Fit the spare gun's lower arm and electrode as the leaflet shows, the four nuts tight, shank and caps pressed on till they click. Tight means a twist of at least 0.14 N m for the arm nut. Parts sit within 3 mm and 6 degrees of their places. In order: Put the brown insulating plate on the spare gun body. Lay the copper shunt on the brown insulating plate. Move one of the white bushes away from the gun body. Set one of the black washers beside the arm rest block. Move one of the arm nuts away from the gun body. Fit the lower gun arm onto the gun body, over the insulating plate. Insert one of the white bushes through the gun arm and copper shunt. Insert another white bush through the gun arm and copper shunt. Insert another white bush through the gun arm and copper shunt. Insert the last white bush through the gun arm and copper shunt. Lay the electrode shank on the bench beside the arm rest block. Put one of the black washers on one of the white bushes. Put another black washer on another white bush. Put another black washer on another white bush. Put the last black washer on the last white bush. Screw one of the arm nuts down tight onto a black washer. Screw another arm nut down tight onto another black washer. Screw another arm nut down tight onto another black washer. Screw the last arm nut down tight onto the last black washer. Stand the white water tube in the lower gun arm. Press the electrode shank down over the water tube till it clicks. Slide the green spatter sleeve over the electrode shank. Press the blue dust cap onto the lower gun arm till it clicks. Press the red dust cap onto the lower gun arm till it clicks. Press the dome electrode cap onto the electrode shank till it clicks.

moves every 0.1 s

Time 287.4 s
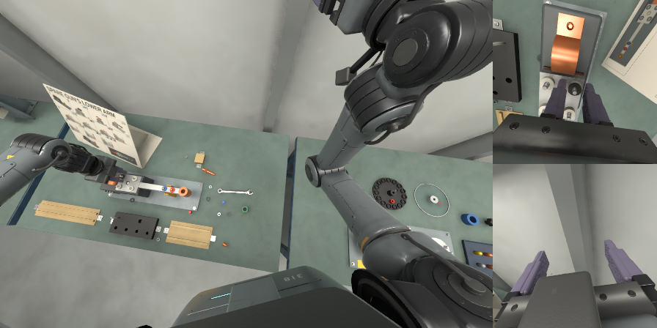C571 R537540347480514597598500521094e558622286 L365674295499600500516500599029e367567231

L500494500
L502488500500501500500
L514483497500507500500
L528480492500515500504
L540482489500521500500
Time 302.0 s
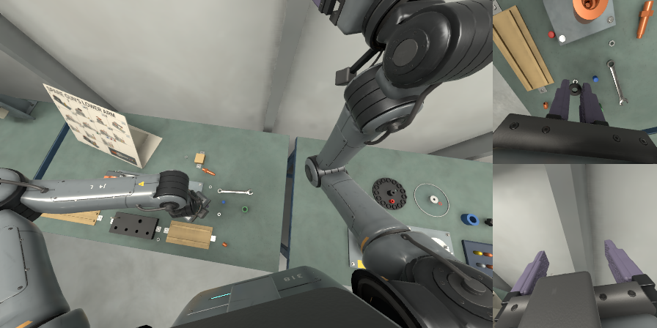C571 R537540347480514597598500521094e558622286 L453672262500600500563500578020e385575257

L452483511
L452486511e469482459
L451488512
L450490512
L449492512
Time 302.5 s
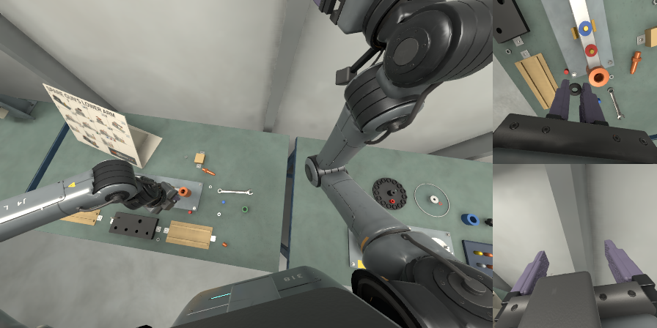C571 R537540347480514597598500521094e558622287 L426664268500600500563500578020e368566234

L450495512
L450496512
L450497512
L449499512e495497480
L449500513e497496487
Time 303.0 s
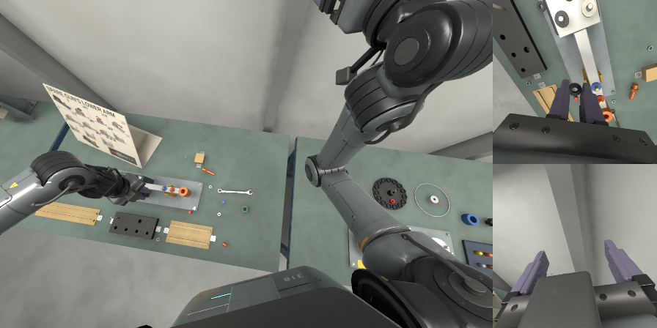C571 R537539347480514597598500521094e558621287 L398662275500600500563500578020e362565218

L449501513
L450503512
L451505511
L454507511
L460510510
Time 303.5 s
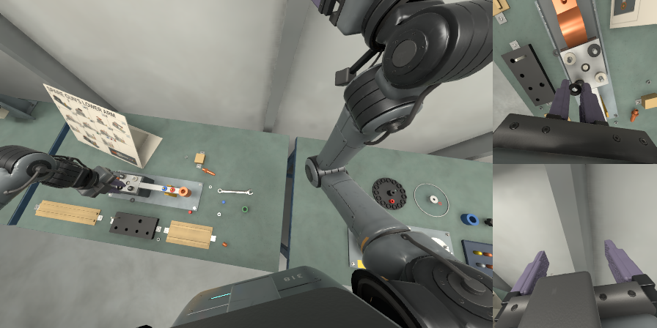C571 R537540347480514597598500521094e559622286 L371665282500600500563500578020e362566216

L475511507
L489510502
L497506500
L500502500
hold
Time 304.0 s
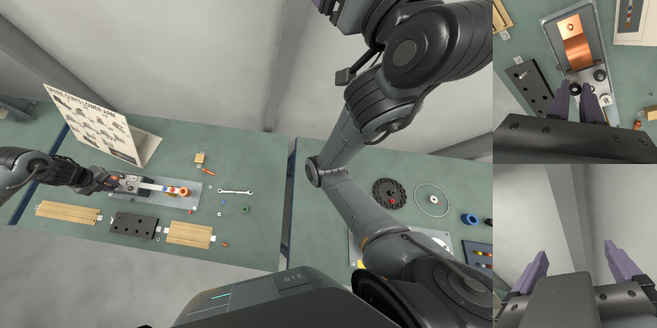C571 R537540347480514597598500521094e559622286 L364669284500600500563500578020e362567218

hold
L500501500
L500503501
L500505501
L500505500
L500505500
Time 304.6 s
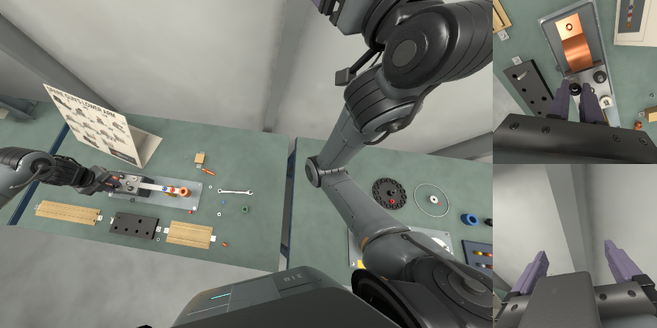C571 R537540347480514597598500521094e559622286 L364671284500600500563500578020e363568218

L500505500
L500504500
L500504500
L500505500
L500505500
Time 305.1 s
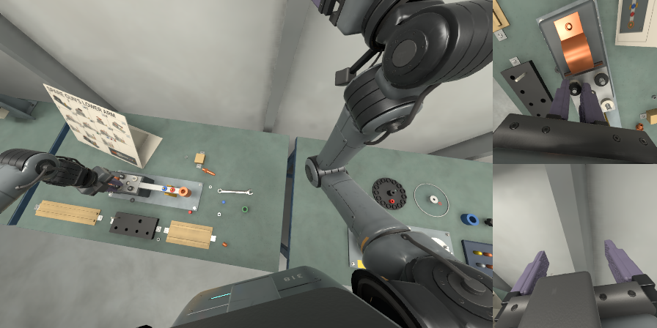C571 R537540347480514597598500521094e559622286 L364673284500600500563500578020e363569219

L500503500
L500501500
hold
hold
L500501500500500500510
L500501500500500500509
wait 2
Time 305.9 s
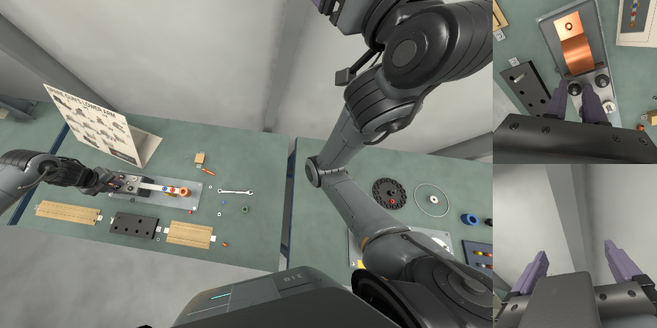C571 R537540347480514597598500521094e559622286 L364674284500600500563500578029e363569219

hold
hold
L500496500
L500491500
L499486498502504502500
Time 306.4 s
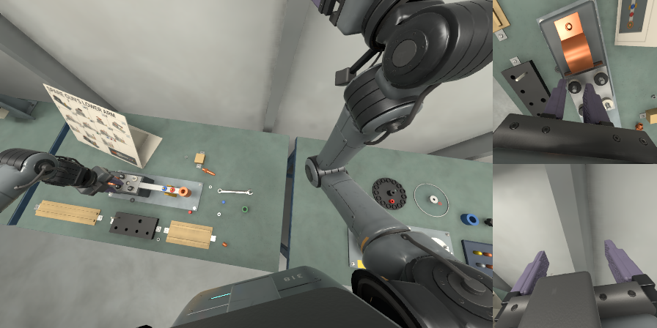C571 R537540347480514597598500521094e559622286 L364671284499600501564500577029e363568219

L497481492505513505500
L495483486510524509504
L493493481515534511500
L494506479518539510500
L497518479520539508500
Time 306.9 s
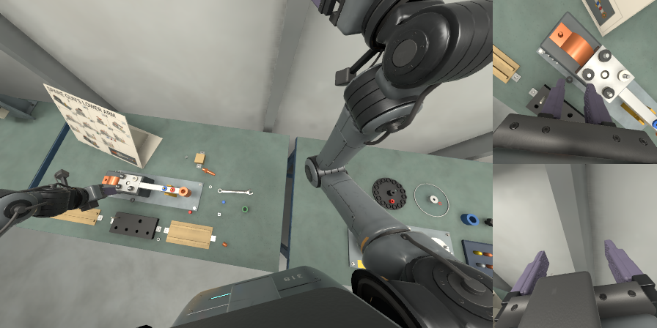C571 R537540347480514597598500521094e558622286 L361668275491595529595499531033e360569192

L498528482520536505500
L498537485518531502500
L497543488514523501500
L498545491510515500500
L500541495506509499500
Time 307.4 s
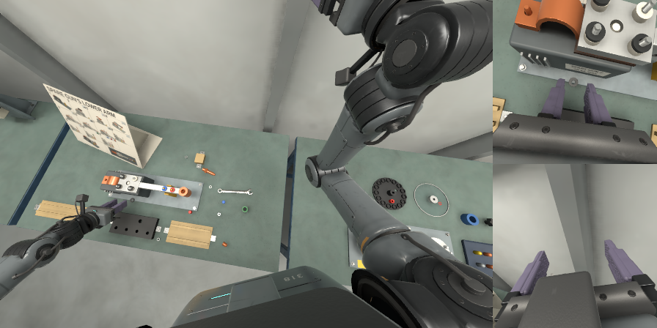C571 R537540347480514597598500521094e559622286 L360690268507585553599500487033e361572182

L500531498
L500519499501501500500e500509514
L500508499e500505503
hold
hold
